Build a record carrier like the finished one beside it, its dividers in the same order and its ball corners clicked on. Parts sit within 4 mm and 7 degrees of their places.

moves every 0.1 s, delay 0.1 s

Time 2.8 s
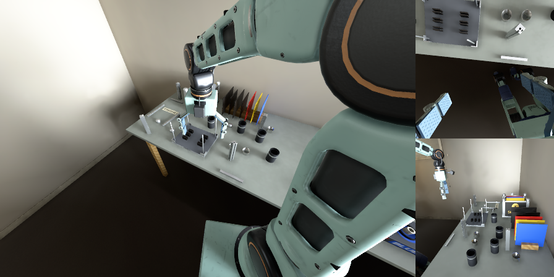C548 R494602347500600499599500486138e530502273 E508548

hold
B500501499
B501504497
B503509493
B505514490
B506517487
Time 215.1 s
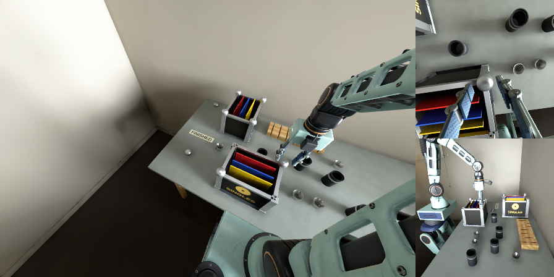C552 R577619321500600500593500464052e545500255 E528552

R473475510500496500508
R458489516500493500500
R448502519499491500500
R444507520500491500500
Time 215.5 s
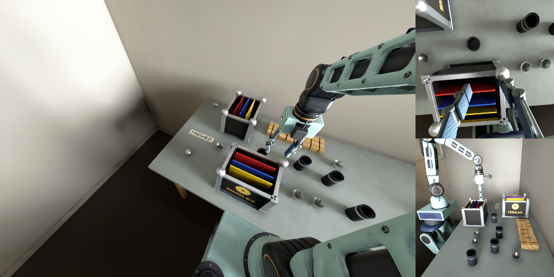C552 R558614328501600499597499474060e543499253 E528552

R445508520500491501500
R445508520500491501500
R444508521500491501500
R444508520501491501500
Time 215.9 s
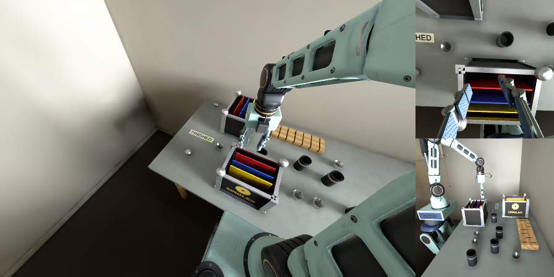C552 R537617336501600499599499486060e538501261 E528552

R444508520501491501500e481507522
R445508520501491501500e478509523
R444508521500491501500
R445508520500491501500
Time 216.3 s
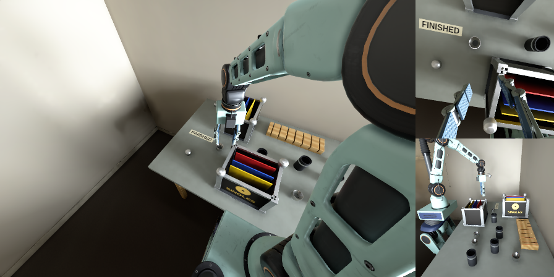C552 R513620345501600499600499499060e529505271 E528552

R445508520501491501500
R445508520501491501500
R446510520501491501500
R448516520501491501500
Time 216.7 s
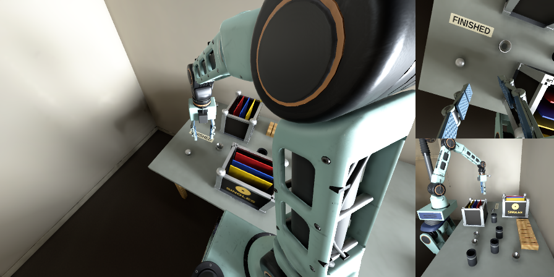C552 R486625355501600499599499515060e519512283 E528552

R453527517501492501500
R463540514501494501500
R477548510501496501500
R490552505
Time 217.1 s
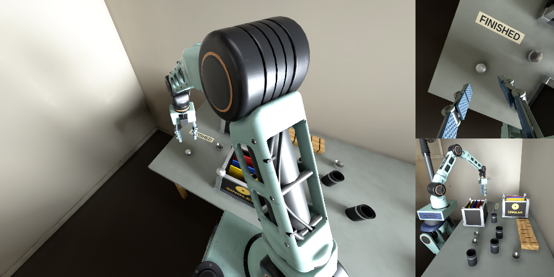C552 R472640359501600499597500522060e508523294 E528552

R497545502
R501531501
R502517501
hold
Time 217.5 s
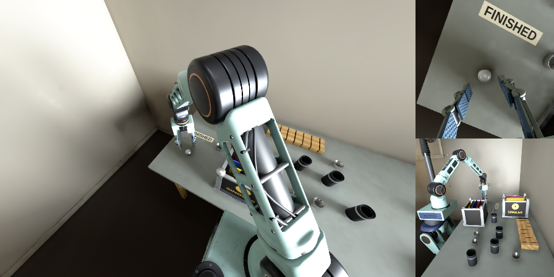C552 R471654360500600500597500523060e505530299 E528552

hold
hold
R500500500
R500501500
R500507500
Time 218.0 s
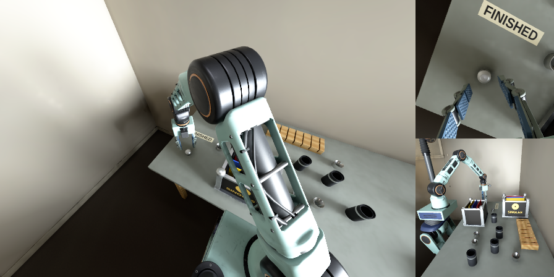C552 R471655360500600500597500523060e505530299 E528552

R500514501
R499523502
R499528502e490516509
R499523501
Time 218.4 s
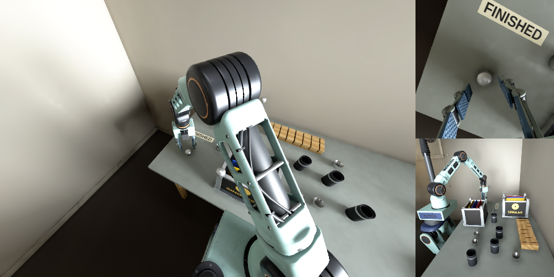C552 R471662360500600500597500523060e503535303 E528552

R499514500
R500506500
hold
hold
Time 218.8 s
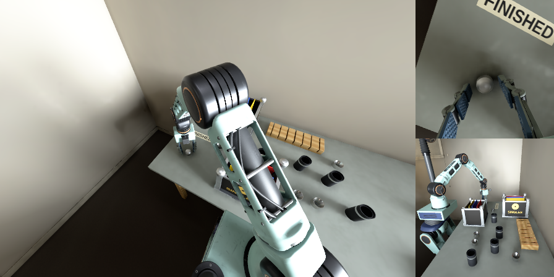C552 R471668361500600500597500523060e501537304 E528552

hold
R500500500500500500460
R500500500500500499460
R500500500500500499460
R500500500500500500460
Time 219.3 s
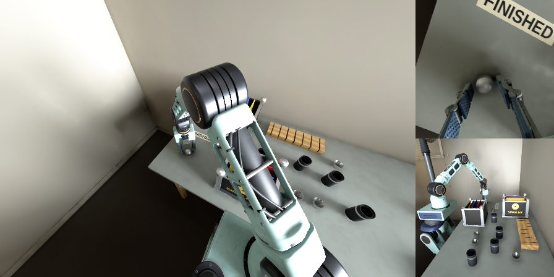C552 R471668361501600500597499523036e501537304 E528552

R501500500500500500460
hold
R500496500
R500487500
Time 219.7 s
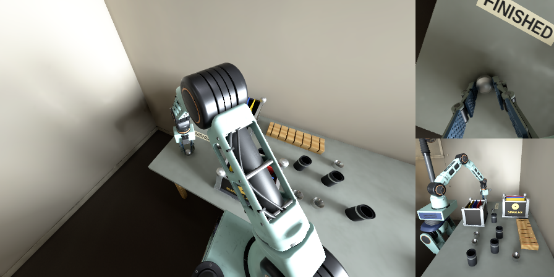C552 R471666360501600500597499523035e501537303 E528552

R500473500
R500456500
R500444499
R500439499
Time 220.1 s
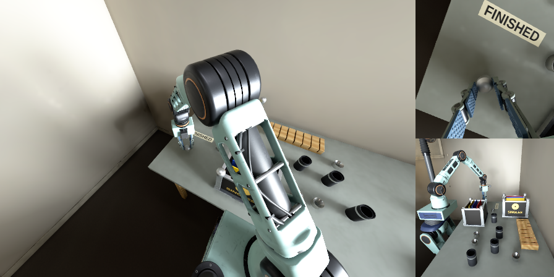C552 R471650360500600501597500523035e505528297 E528552

R504440498499501500500
R510440496499503500500
R521445492499506500500
R532453487500509500500
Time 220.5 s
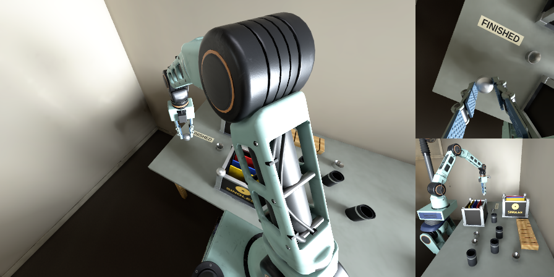C552 R476624359500600500598500518035e513517287 E528552

R542465483500512500500
R550478480499515500500
R555490478499516499500
R556498477499516499500
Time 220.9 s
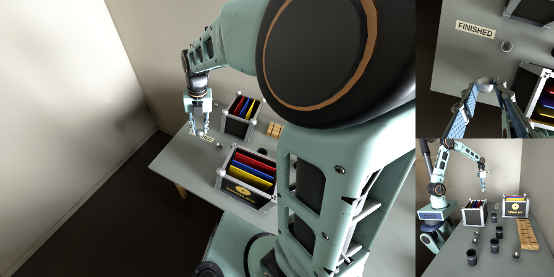C552 R497613350500600501600500497035e525506274 E528552

R556501477499516500500
R557502477499517500500
R557501477499517499500
R557501477500517499500
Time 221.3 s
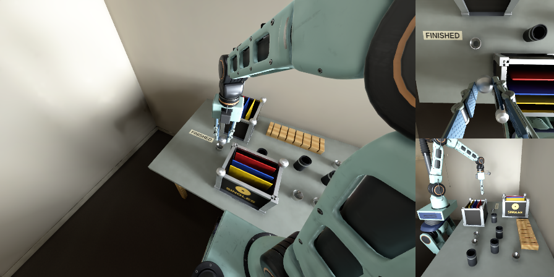C552 R524614339499600500595501469035e534502263 E528552

R556501477500516499500
R556501476499516499500
R556501475499517499500
R555501474499517499500
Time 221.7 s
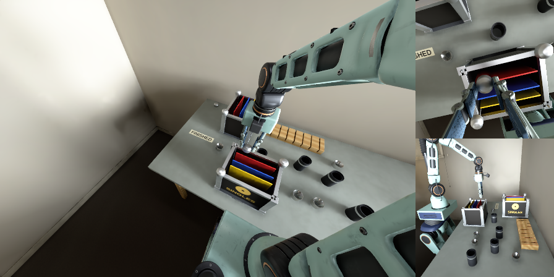C552 R546614329500600500586500449035e541499253 E528552

R555501472499517500500
R554501470500517500500
R553501468500517499500
R552500466499517499500
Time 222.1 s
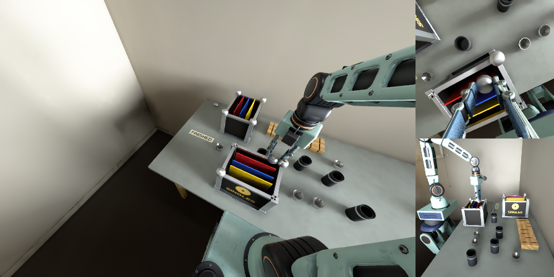C552 R572614314499600501568501426035e545499244 E528552

R551501465499517499500
R549501464499516499500
R548501462499516499500
R547501460499517499500
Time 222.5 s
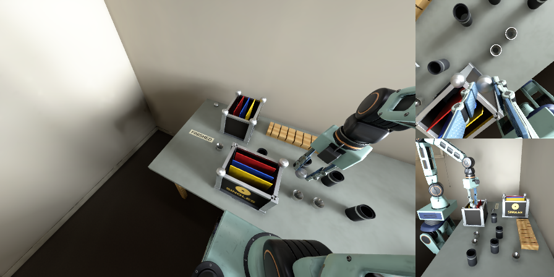C552 R591615300499600500550501413035e546499239 E528552

R545501458499517499500
R543500457499517499500
R543501455499517499500
R542501454499516499500
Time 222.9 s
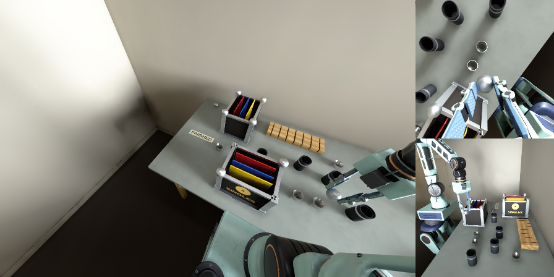C552 R609615281499600501525501403035e547499240 E528552

R539501454499515498500
R538500451499516499500
R537500451499516499500
R534501454499515499500
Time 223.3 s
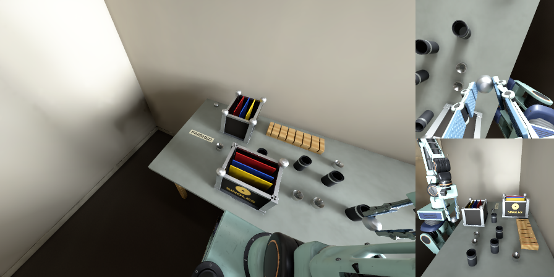C552 R626615260499600501502501400035e552499247 E528552

R528501463499512499500
R519500475499508499500e515505519
R510500486499504499500
R504500495
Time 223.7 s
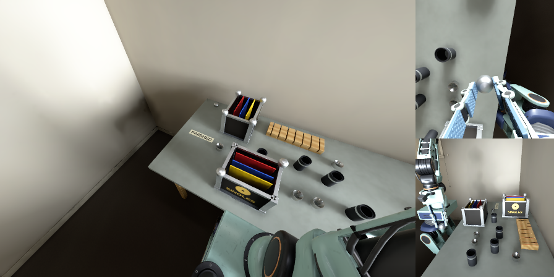C552 R634616248500600500488500401035e558501255 E528552

R501500499
hold
hold
hold
hold
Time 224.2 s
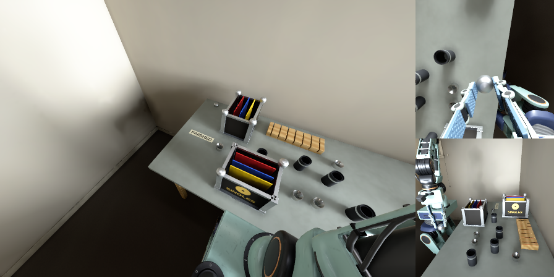C552 R634616247500600500489500401035e558501255 E528552

B500502500
B500505500
B500510500
B500514500
B500518500
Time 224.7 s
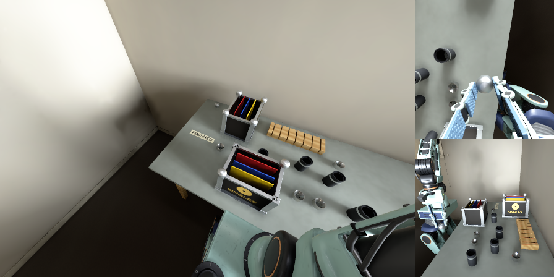C552 R634616247500600500489500401035e557501256 E528552

B500521500
B500524500
B500527500
B500530500
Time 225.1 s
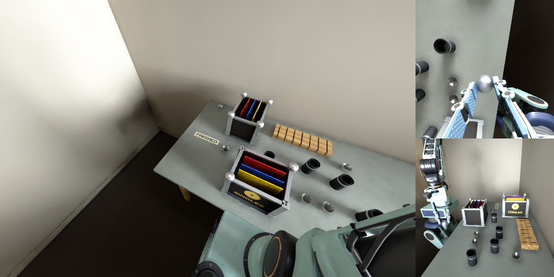C552 R634616247500600500489500401035e557501256 E528552

B500532499
B500534499
B500536500
B500537500
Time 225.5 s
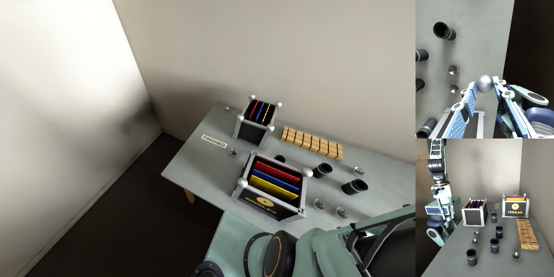C552 R634616247500600500489500401035e556501256 E528552

B500537500
B500538500
B500539500
B500538500
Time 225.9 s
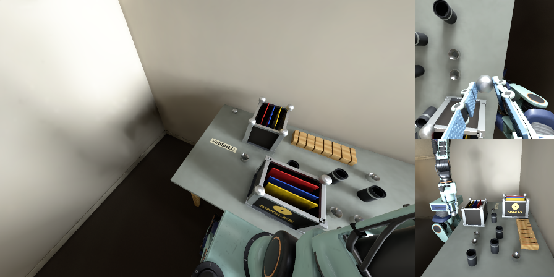C552 R634616247500600500489500401035e557501256 E528552

B500537500
B500535500
B500533499
B500532499
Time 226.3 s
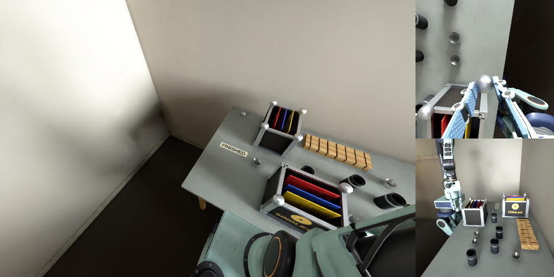C552 R634616247500600500489500401035e557501256 E528552

B500529500
B500526500
B500523500
B500519500
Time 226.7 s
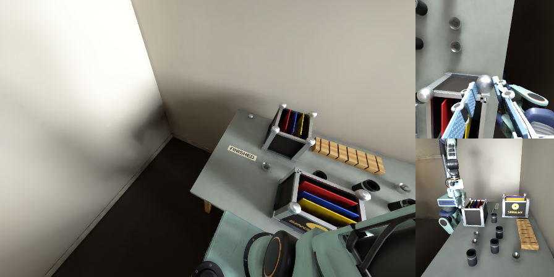C552 R634616247500600500489500401035e557501256 E528552

B500516500
B500512500
B500509500
hold
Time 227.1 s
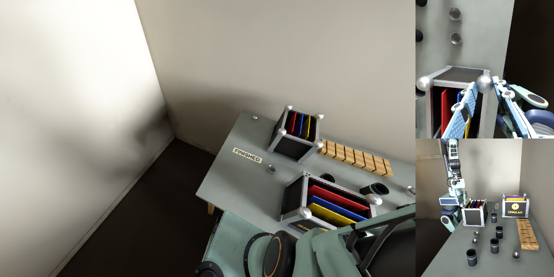C552 R635616247501600500489500401035e558501255 E528552

hold
hold
hold
hold
